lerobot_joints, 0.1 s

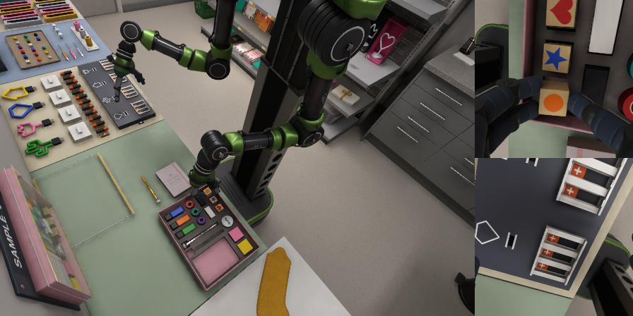R joints 32 -6 117 34 -90 124, 422 -360 958, 0 0 -100, -87 -50 0, 126, tips 0 -75 146, 12 74 147, -12 74 147. L joints -10 -20 120 -12 -74 -166, 349 198 897, -21 7 -98, 98 9 -20, 20, tips 0 19 145, 12 -18 146, -12 -18 146. Torso joints 730. Base. Camera 612 554 1730, -43 -41 -80, -83 54 16
{"right_j1.pos": 31.9, "right_j2.pos": -6.3, "right_j3.pos": 117.2, "right_j4.pos": 34.5, "right_j5.pos": -89.5, "right_j6.pos": 124.5, "right_grip.pos": 100, "right_thumb_x.pos": 0.0, "right_thumb_y.pos": -75.0, "right_thumb_z.pos": 145.5, "right_index_x.pos": 11.5, "right_index_y.pos": 73.7, "right_index_z.pos": 146.7, "right_middle_x.pos": -11.5, "right_middle_y.pos": 73.7, "right_middle_z.pos": 146.7, "left_j1.pos": -10.4, "left_j2.pos": -20.2, "left_j3.pos": 120.2, "left_j4.pos": -11.9, "left_j5.pos": -73.7, "left_j6.pos": -165.9, "left_grip.pos": 16, "left_thumb_x.pos": 0.0, "left_thumb_y.pos": 18.5, "left_thumb_z.pos": 145.0, "left_index_x.pos": 11.5, "left_index_y.pos": -18.0, "left_index_z.pos": 146.4, "left_middle_x.pos": -11.5, "left_middle_y.pos": -18.3, "left_middle_z.pos": 146.3, "t1.pos": 730.0, "forward.pos": 0.0, "left.pos": 0.0, "turn_left.pos": 0.0}

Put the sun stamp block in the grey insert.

{"right_j1.pos": 31.9, "right_j2.pos": -6.3, "right_j3.pos": 117.2, "right_j4.pos": 34.4, "right_j5.pos": -89.5, "right_j6.pos": 124.5, "right_grip.pos": 100, "right_thumb_x.pos": 0.0, "right_thumb_y.pos": -74.8, "right_thumb_z.pos": 145.6, "right_index_x.pos": 11.5, "right_index_y.pos": 73.6, "right_index_z.pos": 146.8, "right_middle_x.pos": -11.5, "right_middle_y.pos": 73.6, "right_middle_z.pos": 146.8, "left_j1.pos": -10.4, "left_j2.pos": -20.2, "left_j3.pos": 118.6, "left_j4.pos": -12.0, "left_j5.pos": -72.2, "left_j6.pos": -165.7, "left_grip.pos": 4, "left_thumb_x.pos": 0.0, "left_thumb_y.pos": 10.7, "left_thumb_z.pos": 142.8, "left_index_x.pos": 11.5, "left_index_y.pos": -11.1, "left_index_z.pos": 144.0, "left_middle_x.pos": -11.5, "left_middle_y.pos": -12.8, "left_middle_z.pos": 145.0, "t1.pos": 730.0, "forward.pos": 0.0, "left.pos": 0.0, "turn_left.pos": 0.0}
